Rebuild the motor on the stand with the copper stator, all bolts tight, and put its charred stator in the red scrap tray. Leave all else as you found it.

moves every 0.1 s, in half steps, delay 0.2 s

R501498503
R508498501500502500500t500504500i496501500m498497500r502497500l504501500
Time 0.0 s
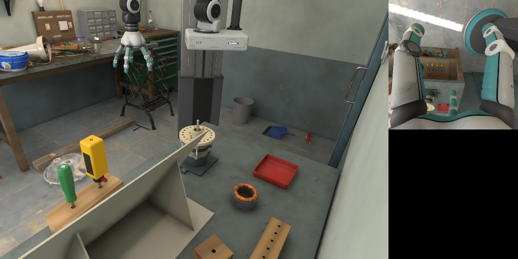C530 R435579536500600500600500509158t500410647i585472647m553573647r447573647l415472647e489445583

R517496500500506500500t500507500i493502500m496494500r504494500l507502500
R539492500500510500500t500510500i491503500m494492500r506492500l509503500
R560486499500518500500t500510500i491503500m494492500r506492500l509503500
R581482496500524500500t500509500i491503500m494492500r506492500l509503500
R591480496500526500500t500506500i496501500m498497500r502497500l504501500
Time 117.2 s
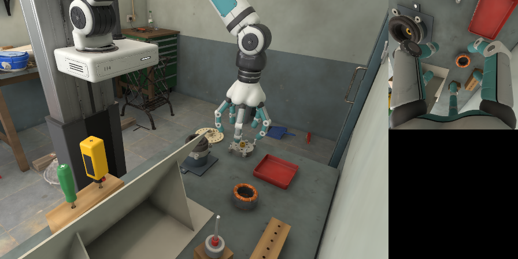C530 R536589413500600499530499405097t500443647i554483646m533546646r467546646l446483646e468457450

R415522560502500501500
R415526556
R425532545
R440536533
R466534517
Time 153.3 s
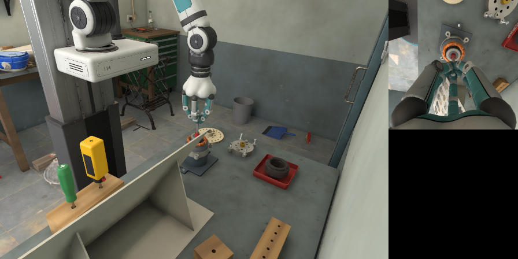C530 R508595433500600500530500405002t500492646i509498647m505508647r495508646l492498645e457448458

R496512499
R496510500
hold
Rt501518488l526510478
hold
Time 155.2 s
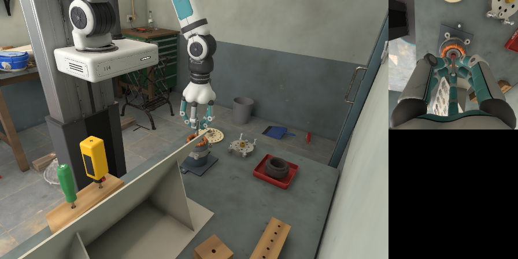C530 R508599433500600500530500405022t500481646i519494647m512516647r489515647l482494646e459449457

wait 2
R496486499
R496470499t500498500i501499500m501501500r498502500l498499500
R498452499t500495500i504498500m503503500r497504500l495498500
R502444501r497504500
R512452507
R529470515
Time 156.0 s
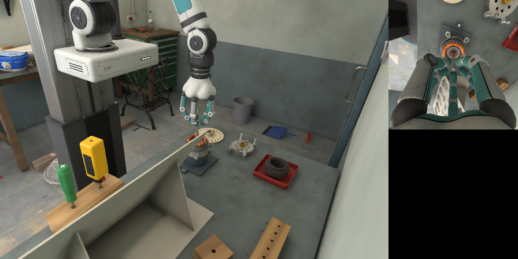C530 R508591433500600500530500405027t500478646i520493646m513517647r487517647l479493646e453445460

R555494525m500501500
R575514533500498500500
R584526538
R586534539500498500500
R584538538
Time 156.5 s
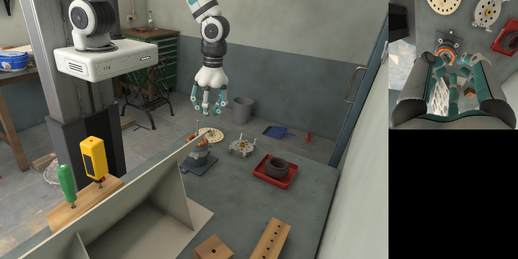C530 R522589439500600500531500405031t500476646i522493647m514519647r486519647l477493647e462449462

R580542537501498498500
R578546536
R576550535
R564552528
R547550522501498498500
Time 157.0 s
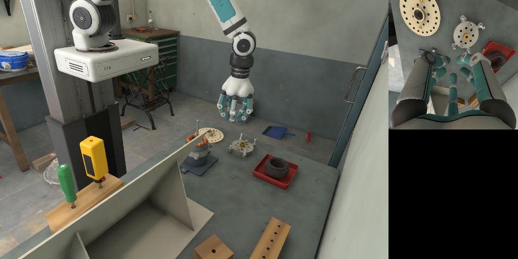C530 R545600449499600500532500405031t500476646i522493647m514519647r486519647l477493647e480464464

R524542511
R507530505
R498514499
hold
hold
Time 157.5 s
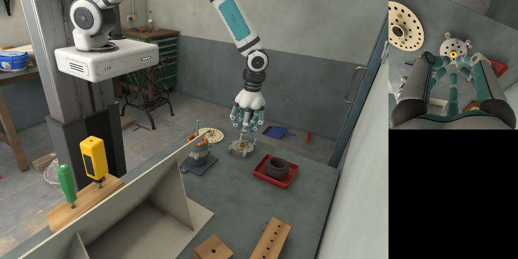C530 R554612453499600500533500406032t500476646i522493647m514519647r486519647l477493647e487473465

hold
hold
R498510499
R496524499501502498500
R496544499
R496558499
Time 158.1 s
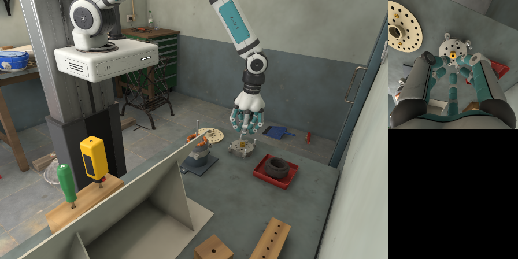C530 R554615453500600500532500405031t500476646i522493647m514519647r486519647l477493647e488475465

R498556499
R498546499t500501500i499501500m499498500r501499500l502500500
R497530501t500502499i497501498m498497498r502497498l503501498
R496520500t500507497i490503495m493491495r507491495l510503495
R496510499t500501500i499500500m499499500r501499500l501500500
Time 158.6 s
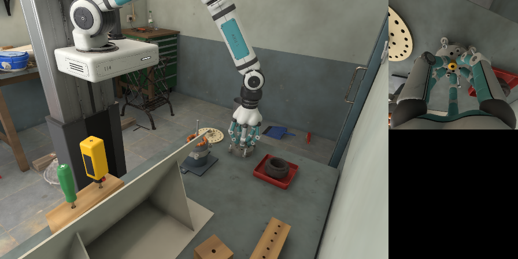C530 R554628453500600500532500405029t500477646i522493646m513518646r487518646l478493646e494484464

Rt500504498i493502497m496494497r504495497l506502497
Rt500508496i488504494m492490494r507490494l512504494
Rt500498502i503499502m501502502r498502502l497499502
Rt500495503
Rt500501500i497501499m498497499r501498499l503502499
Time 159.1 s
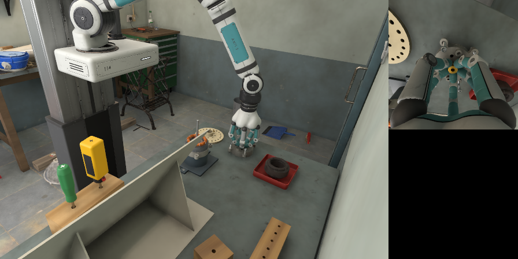C530 R554630453500600500532500405016t500483644i515495644m509512644r491512643l484494644e494485464

Rt500511495i485505492m491487492r509488492l514505492
Rt500515492i480507488m488483487r512483488l520507488
Rt500512494
Ri484505490m490486489r509487491l516506490
hold
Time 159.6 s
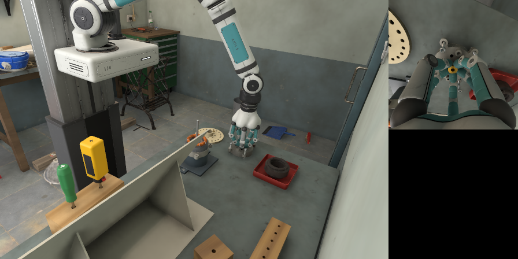C530 R554630453500600500532500405013t500484644i514496644m508512644r492511643l485495644e494485464

hold
hold
hold
R498494499
hold
hold
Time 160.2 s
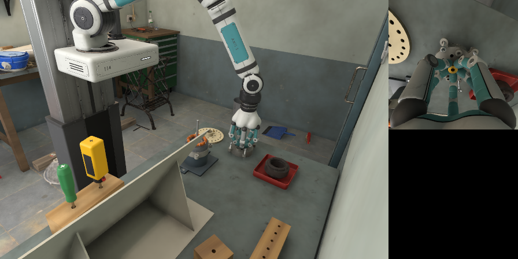C530 R554629453500600500532500405013t500484645i514495644m508512644r492511643l485495644e494485464

hold
hold
Rm492486490
R497492501
R497482501
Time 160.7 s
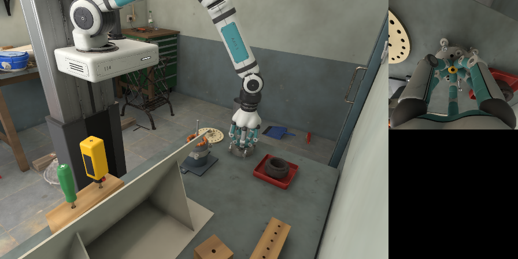C530 R554629453500600500532500405013t500484645i514495644m508512644r492511643l485495644e494484464

R498464499
R495440496
R492422488
R481416471
R469418456
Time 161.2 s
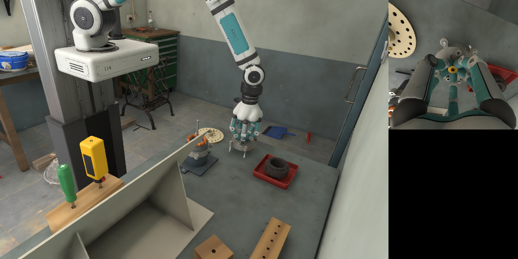C530 R554618452501600500532500405013t500484645i514495644m508511644r492511643l485495644e489476464

R460422447
R453426444
R445428447
R439430453t500511493l515507491
R430434459
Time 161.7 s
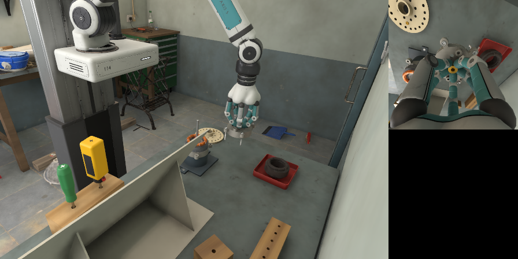C530 R543598439501600500532500405013t500484645i514495644m508511644r492511643l485495644e475461459

R423440467
R415444476499498502500
R411452486
R409466498
R417486505
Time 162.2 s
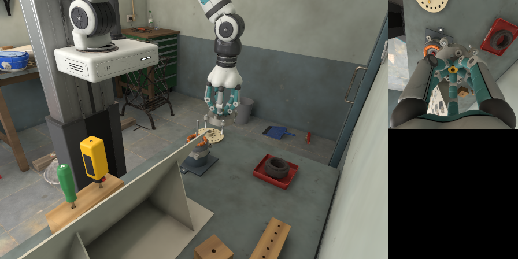C530 R522583431501600500533500406013t500484644i514495644m508511644r492511643l485495644e456447460

R437512508
R461530507
R482532502
R492524499
hold
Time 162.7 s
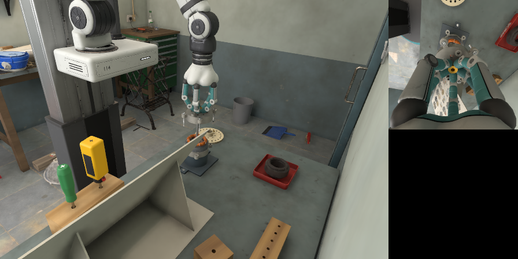C530 R508586433500600500533500406013t500484644i514495644m508511644r492511643l485495644e451444461

R496500500
hold
hold
hold
hold
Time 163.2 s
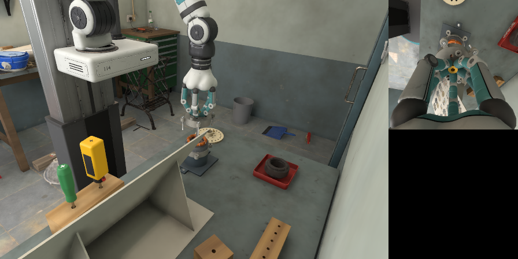C530 R508588433500600500533500406013t500484644i514495644m508511644r492511643l485495644e452445460

R496506499502502501500
R497514497501504503500
R499518497501502503500
R498516499
R496514500
R496516499i483505489r508487491l516506489
R496528499
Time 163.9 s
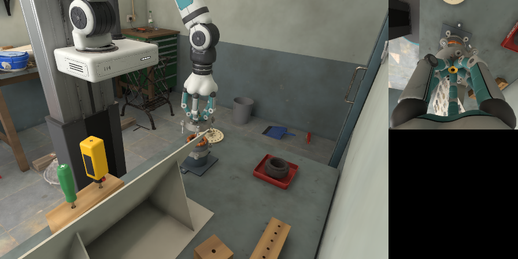C530 R508592433498600501531501405013t500484644i514495644m508511644r492511643l485495644e456447458

R498540499
R498544499
R498542499
R497530501
R497520501
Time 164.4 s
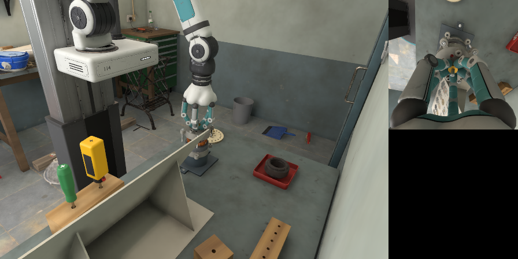C530 R508602433498600501531502405013t500484644i514495644m508511644r492511643l485495644e463452454

R496512499
R496510499
R498508499
R498506499
R496504499
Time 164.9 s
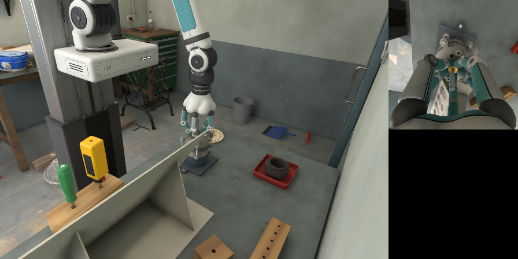C530 R508608433499600501531501405013t500484644i514495644m508511644r492511643l485495644e466455453

hold
hold
R497498501t501518488i474508480m486478481r514480482l525510481
Ri475508481m486479482r513480483l524509482
Rt500506497i491503495m495492495r505493495l509503495
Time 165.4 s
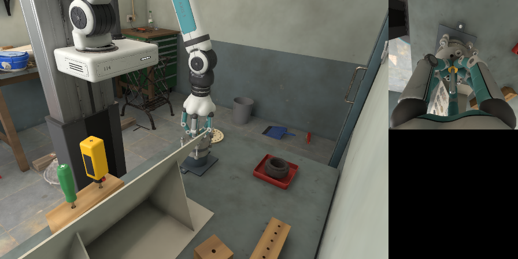C530 R508608433499600501531501405013t500484644i514495644m508511644r492511643l486495644e466455453

Rt500499500i501500500m501500500r499500500l499500500
R496498499t500499500m501501500r499501500l499500500
R496498499t500499500i501500500l499500500
Rt500499500i501500500m500501500r500501500
Rt500498500i501499500m501501500r499501500l498500500
Ri501499500r499501500
hold
Rt500501500
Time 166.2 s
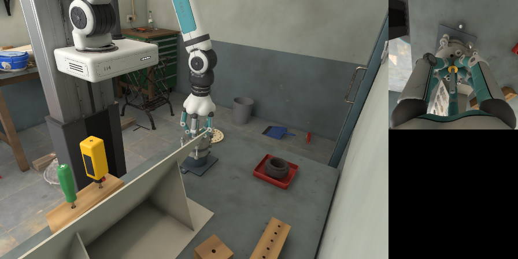C530 R508608433499600501531501405020t500480645i517494644m510514644r491513644l482494644e466455453

Rt500499501i503499501m502503501r497503501l498499501
Rt500497501i504499501m503504501r497504502l497499501
Ri504499502m503504502r497505503l496499502
Rt500497501m502503502r498503502
Ri502500501m502503501r498502501
R498498499t500497501i504499501m503504501r497504501l498499500
R498486499t500494500i508498500m506508501r495507500l494498500
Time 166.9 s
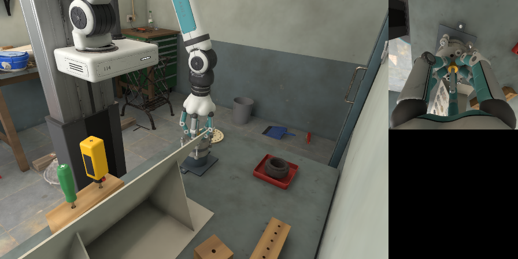C530 R508608433499600501531501405028t500477646i521493646m513517646r487517646l478493646e466455453

R498470499t500491500i512496500m508511501r492511500l491497500
R496446500t500490500i511496500m507510500r493510500l489496500
R496426499t500489501i510496501m506508500r493509501l489496501
R497418497t500489501i510497501m505508500r494508501l489496501
R494420493t500489500i510497500m506508500r494508500l488496500
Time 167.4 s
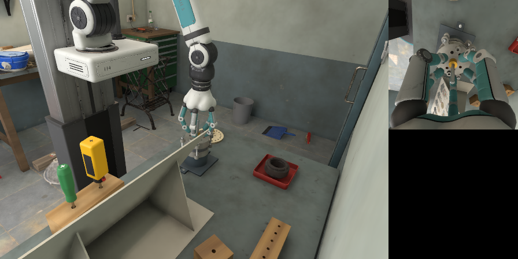C530 R508600433499600501531501405053t500466646i533489646m521529647r480528646l469490646e459449457

R478432479501500496500t500489500i511497500m506509500r494509500l488496500
R463446462501498492500t500489500i511496500m507509500r493510500l488496500
R448456450500496489500t500489500i512496500m507509500r493510500l489497500
R441464448500496487500t500489500i512496500m507510500r493510500l489497500
R437470446500496487500t500489500i512496500m507510500r493510500l489496500
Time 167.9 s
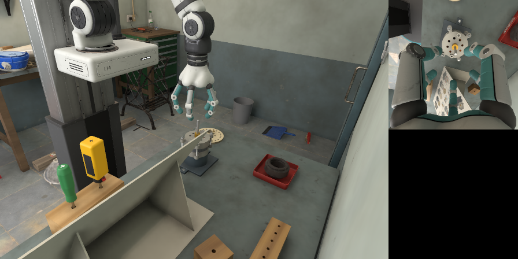C530 R503582427503600501533500405085t500449647i548484647m530541647r470541647l452484647e443441461

R432474447500496487500t500489500i511497500m507510500r493510500l489496500
R429476450499496487500t500492500i508498500l492497500
R427478455499496487500
R424480458499496487500
R421482460499496487500
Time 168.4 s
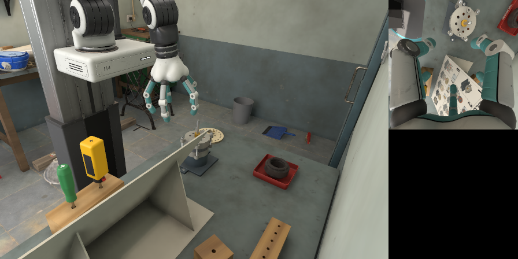C530 R486574413516599502536496407117t500433647i563480647m539554647r461554647l437479647e428437463

R419486465499496487500
R420488470499496487500
R418490473499494487500
R415492476499494487500
R413496480499496487500
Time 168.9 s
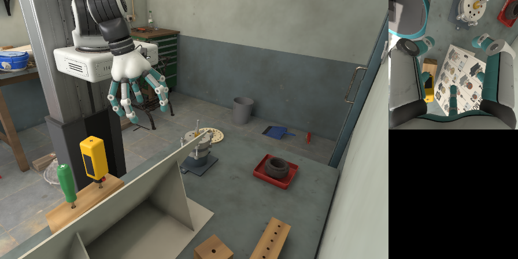C530 R465570404530595502538490408119t500432647i564479647m540554647r460555647l436479647e420436467

R414500485499496487500
R414504491500496487500
R415510493500496489500
R425520495499496491500
R441530499498496493500
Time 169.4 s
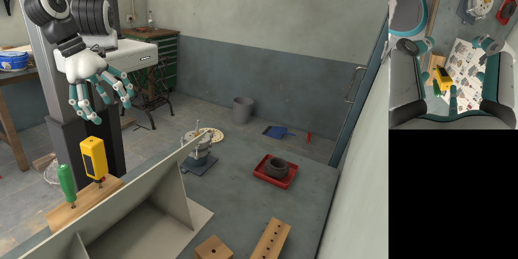C530 R443570400543590503540484410119t500432647i564479647m540555647r460555647l436479647e415436464

R466534500500498496500
R487530500
R497518501
hold
hold
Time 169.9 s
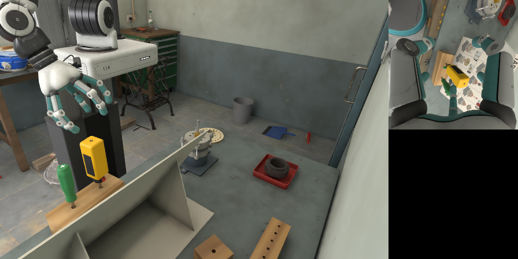C530 R432577400547588503541481411119t500432647i564479647m540555647r460555647l436479647e412438454

hold
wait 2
R500500500
R502502501
hold
hold
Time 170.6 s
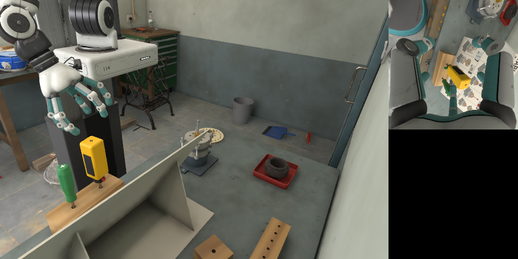C530 R432578400547588503541481411119t500432647i564479647m540555647r460555647l436479647e412438454

hold
R500508500
R500522500
R500546500
R498566499
R498578499
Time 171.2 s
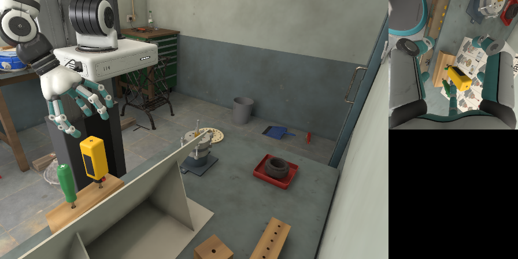C530 R432581400547588503541481411119t500432647i564479647m540555647r460555647l436479647e411440449

R498584499
R500582500
R499574502
R503552499
R507530498
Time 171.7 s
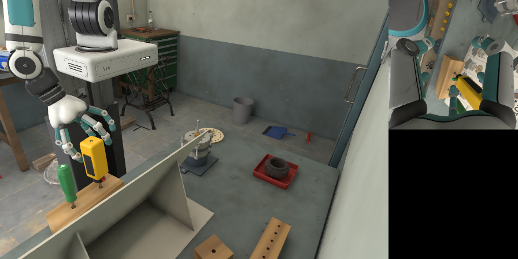C530 R432603399547588503541481411119t500432647i564479647m540555647r460555647l436479647e407452426

R515512495
R520502493
R520498493
R517498494
hold
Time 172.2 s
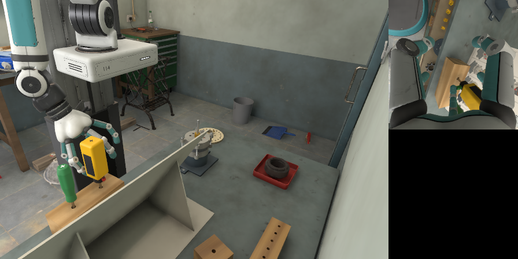C530 R435609398547588503541481411119t500432647i564479647m540555647r459553647l436479647e409455422

R504500500
hold
hold
R489498507
R479494511t500503500i499500500m500499500r501500500l501500500
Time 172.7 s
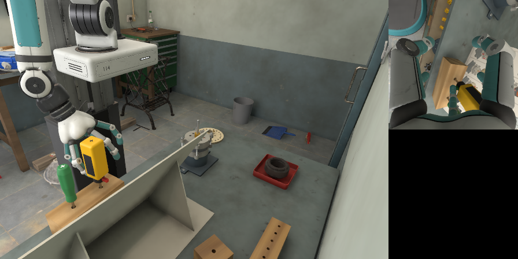C530 R437609397547588503541481411119t500432647i564479647m540555647r460554647l436479647e410455421

R476478512t500506500i496501500m497496500r503497500l504501500
R481460510t500509500i493502500m495494500r505494500l507503500
R490436505t500510500i490503500m494492500r506491500l510503500
R499416504i489503500m494491500r506491500l511504500
R502408501t500505500i489503500m493490500r506491500l511504500
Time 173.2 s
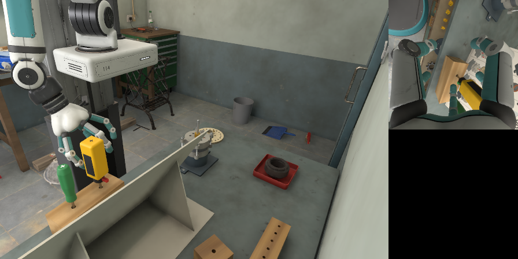C530 R432601399547588503541481411104t500441647i558481647m535549647r464549647l442481647e408449430

R501408503500500500500t500504500i489503500m493490500r507491500l511504500
R500412500t500506500i489504500m493490500r507490500l511504500
R501418498t500509500i490504500m496495500r507491500l506502500
R506434489500498504500t500510500i495502500m497496500r503496500l506502500
R510452478500498513500t500506500i496501500m497497500r502497500l504501500
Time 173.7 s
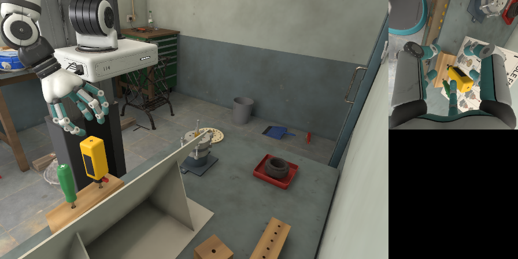C530 R433577399547588502541481411076t500451647i542486647m526536647r474536647l458486647e412438455

R519464462499498521500t500506500
R525472452498498527500t500507498i490503497m494492497r506491497l509503497
R530480443498498533500t500503500i499500500m500499500r501499500l501500500
R531488441497498535500i501500500
R529498440495498535500t500498500l497499501
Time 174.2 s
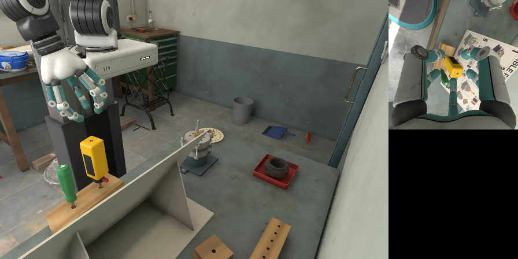C530 R437568389527596502546489412058t500462646i534489646m521530646r479529646l465489646e417437461

R528506444497500531500t500499500
R520516458497500525500
R512524473498500516500
R507526488499500508500
R501522498
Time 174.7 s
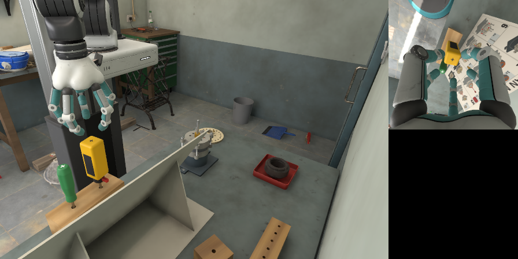C530 R443571376501600500548500412064t500460647i538488647m524532647r477532647l462488647e423440449

R499512502
hold
hold
hold
hold
R497500501
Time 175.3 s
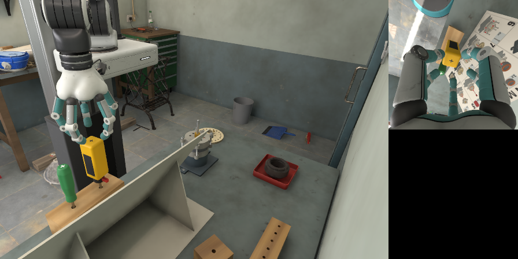C530 R443574375500600500548500412064t500460647i538488647m524532647r477532647l462488647e424441447

hold
R497500501
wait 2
R495512502502500501500
R492528503504500500500
R492552503504500500500
R497570503
R499584504
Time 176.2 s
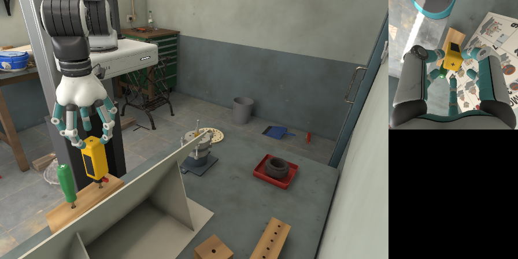C530 R442580376500600503548502412064t500460647i538488647m524532647r477532647l462488647e425443442

R499586504
R499576504
R499558504t500502500i499500500m499499500r501499500l502501500
R499540504t500504499i495502499m496495499r503495499l505502499
R497524503t500502500i499500500m499499500r501499500l501500500
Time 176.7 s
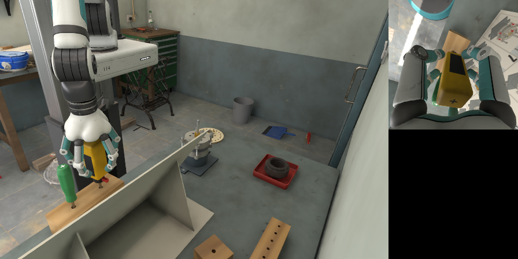C530 R442601376500600503548503412063t500460647i538488647m523532647r477532647l462488647e429452427

R497510503
hold
hold
R499500502t500502500i499501500m499498500r501498500l502501500
Rt500506500i495502500m497495500r503495500l505502500
Rt500509500i492503500m495493500r505493500l508503500
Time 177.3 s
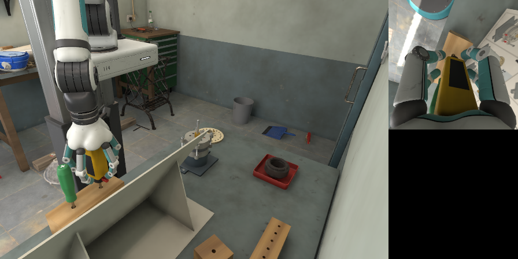C530 R442605377500600503548502412059t500462647i536488646m522531647r478531647l464488647e429454425

Rt500510500i490503500m493491500r506491500l510503500
Rt500500499i489503500m496496500r503495500l505501500
Rt500498499i495501500m496495499r503495499l499499499
Rt500510497i493502497m494492496r506492496l510503496
R500500500500500500500t500523491i478508487m485479486r515479486l527509486
